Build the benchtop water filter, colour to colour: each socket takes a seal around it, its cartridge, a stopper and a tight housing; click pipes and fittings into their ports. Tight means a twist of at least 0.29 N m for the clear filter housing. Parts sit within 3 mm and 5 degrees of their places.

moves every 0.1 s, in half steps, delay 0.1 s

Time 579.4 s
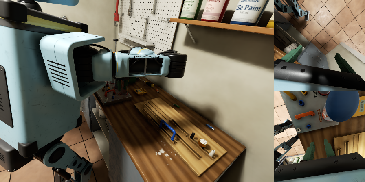C531 R494609422500600500584500554031e544542365 L329592476501600500410500543110e274568431

R592504415
R592504415
R594506416
R594506416
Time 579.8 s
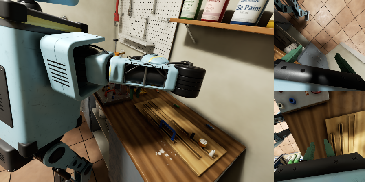C531 R514610404500600500584500554031e544543333 L329592476501600500410500543110e274568431

R594504414
R592504417
R594504416e455510404
R594504414e453514419
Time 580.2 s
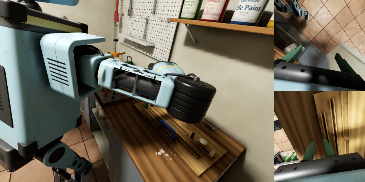C531 R535611385500600500585500553031e535544308 L328592476501600500410500543110e274568431

R589506419e456510433
R584506423498500499500e465502451
R563502440e476502469
R542498462
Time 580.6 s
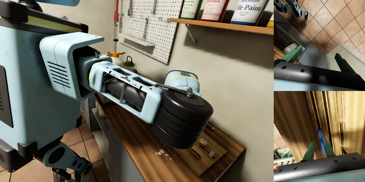C531 R553612369500600500585500553031e527546296 L329591476501600500410500543110e274569431

R522502482
hold
R500500500
hold
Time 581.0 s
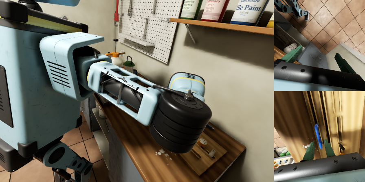C531 R555612366500600500585500553031e526546295 L329592476500600500410500543110e274569431

hold
R500508500
R498518500
R498534500
R498546500
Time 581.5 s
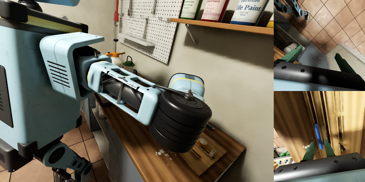C531 R555615366500600500585500553031e527545296 L329592476500600500410500543110e274569431

R498542500
R500528500
R500514500
R500504500502502500469
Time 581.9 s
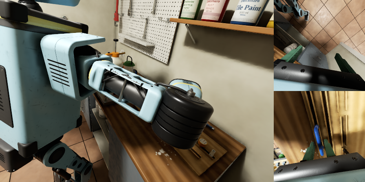C531 R555623366500600499585500553031e528545297 L329592476500600500410500543110e274569431

hold
R500500500500500500500
hold
R500500500
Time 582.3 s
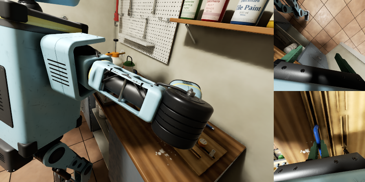C531 R555623366500600500585500553010e528545297 L329592476500600500410500543110e274569431

R500486500
R500470500e494506493
R493460506e494506493
R483460515e500502500
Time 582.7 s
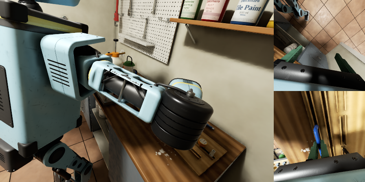C531 R555619366500600500585500553010e527546296 L329591476500600500410500543110e274569431

R465462532e509500512
R447464553e519500524
R429470568
R415474580
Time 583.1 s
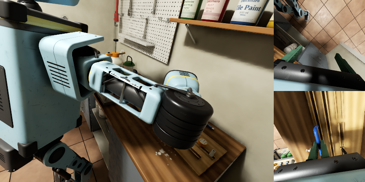C531 R546611375501600500585500553010e531546301 L329592476500600500410500543110e274569431

R410478585
R408488585
R408494585500498502500
R408494583e540486616
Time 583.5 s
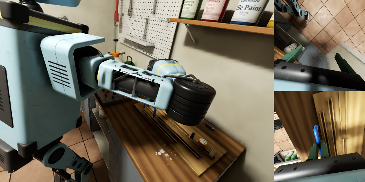C531 R525606394501600500585499553010e541544321 L329592476500600500410500543110e274569431

R406494584e531482628
R406492584e521482637
R405496580e509488640
R405494582e496490639
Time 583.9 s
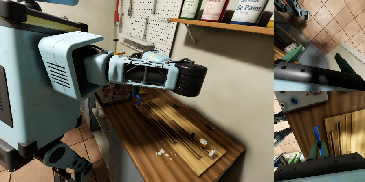C531 R504605412501600499584500554010e546540352 L329592476500600500410500543110e274569431

R403492583e480490641
R403492581500500502500e467492636
R406494578e456494627 L500502500
R409496573e451496614
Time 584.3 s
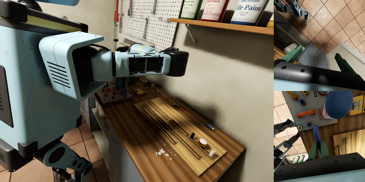C531 R483604430501600499584500554010e539538382 L329592476500600500410500543110e274568431

R427498560e454498588
R449504542
R470518526
R483532515
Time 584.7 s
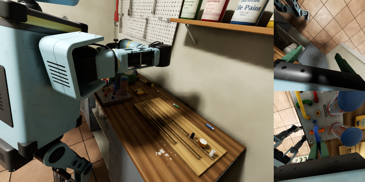C531 R469604442500600500584500554010e530539397 L328592476500600500410500543110e274568431

R493540506
R498540500
R500526500
hold
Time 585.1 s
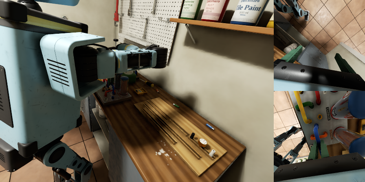C531 R467613443500600500584500554010e529544399 L329592476500600500410500543110e274568431

hold
hold
R500504500
R498508500
R496510499
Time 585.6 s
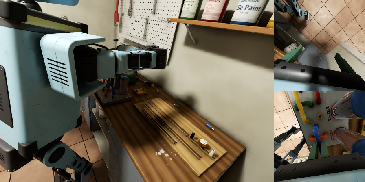C531 R467613443500600500584500554010e529544399 L329592476500600500410500543110e274568431

R496510499
R498512500
R500512500
R500510500
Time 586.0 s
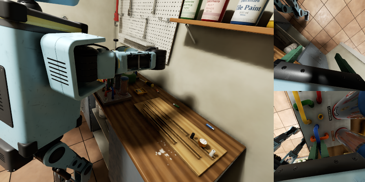C531 R466616443500600500584500554010e529546400 L329592476500600500410500543110e274568431

R500510500
R500510500
R500510500
R500512500
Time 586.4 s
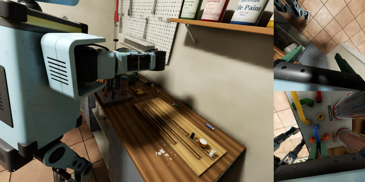C531 R466618443500600500584500554010e529547400 L329592476500600500410500543110e274568431

R500514500
R500520500
R500524500
R500530500
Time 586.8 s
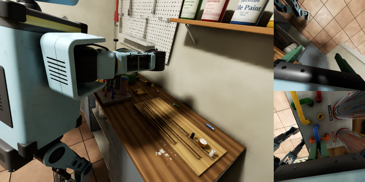C531 R466618443500600500584500554010e528547400 L328592476500600500410500543110e274568431

R500534500
R500500502
L501500504
L500498502
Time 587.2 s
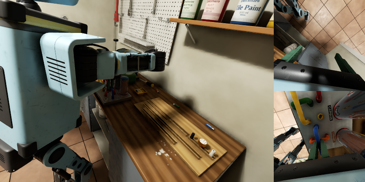C531 R466619443500600500584500554010e529547400 L329592476500600500410500543110e274569431

hold
hold
hold
R500496500
R500494500
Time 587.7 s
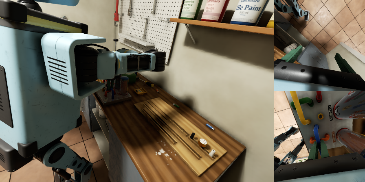C531 R466619443500600500584500554010e529547400 L329592476500600500410500543110e274569431

R500492500
hold
hold
R500500500
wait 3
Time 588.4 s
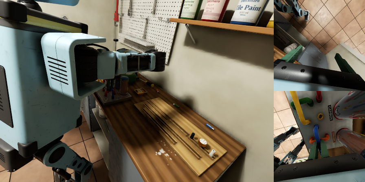C531 R466619443500600500584500554010e529547399 L329592476500600500410500543110e274569431

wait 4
R500500500500500500521
hold
hold
hold
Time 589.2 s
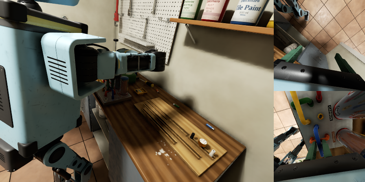C531 R466619443500600500584500554031e529547399 L329592476500600500410500543110e274569431

R500496500
R500478500
R500460500
R503452497
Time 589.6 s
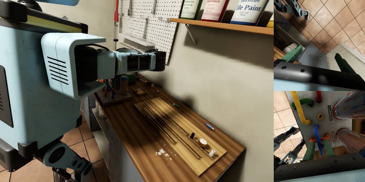C531 R466615443500600500584500554031e529545399 L329592476500600500410500543110e274569431

R511456493
R523472484
R539488474
R563500457
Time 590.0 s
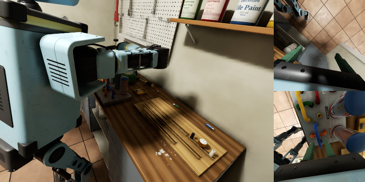C531 R470607440500600500584500554031e533542393 L328592476500600500410500543110e274569431

R585506443e548496405
R597510434
R602510432
R604512430
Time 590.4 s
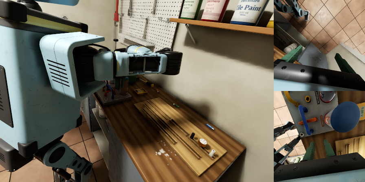C531 R492609426500600500584500554031e544542369 L329592476501600500410500543110e274568430

R604512430
R604512430
R604510430
R604510430500500498500
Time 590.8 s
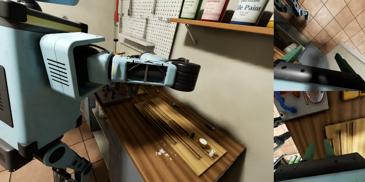C531 R515611410499600500584500554031e545544340 L329592476501600500410500543110e274569430

R604510430
R604510432
R604510432
R602512431
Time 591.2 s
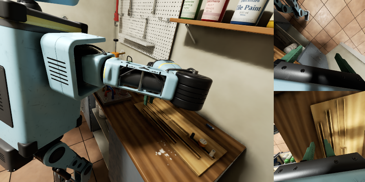C531 R536613397500600500584500554031e540544319 L329592476501600500410500543110e274568430

R604512430e475504442
R604510432e478508456 Le500498502
R602510433
R604506432
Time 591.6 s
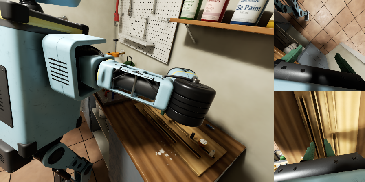C531 R559616382500600500584500554031e535544308 L329592476501600500410500543110e274568431

R601516429
R599510433
R588508442
R564506459
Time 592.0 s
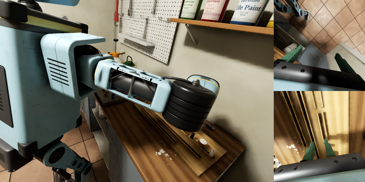C531 R583618365499600500584500554031e535544308 L329592476500600500410500543110e274568431

R539504476
R516502490
R503500497
hold
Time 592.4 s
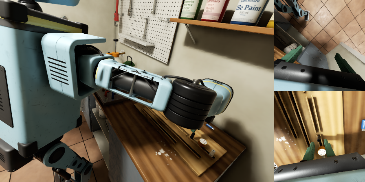C531 R588619361500600500584500554031e535544309 L329592476500600500410500543110e274568431

hold
R500512500
R500524498
R500540498
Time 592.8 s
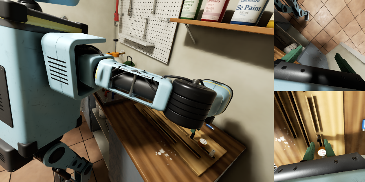C531 R588622361500600500584500554031e536544309 L329592476500600500410500543110e274568431

R501552498
R501546498
R500530500
R500514500
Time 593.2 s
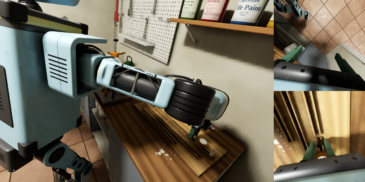C531 R588631361500600500584500554031e537544312 L329592476500600500410500543110e274568431

R500504500500500498469
hold
R500500500500500500500
hold
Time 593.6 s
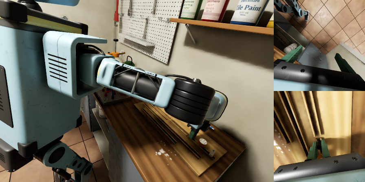C531 R588631361500600500584500554014e537544312 L329592476500600500410500543110e274568431

hold
hold
R500482500
R498464500e492504484 Le500498500
R491458506
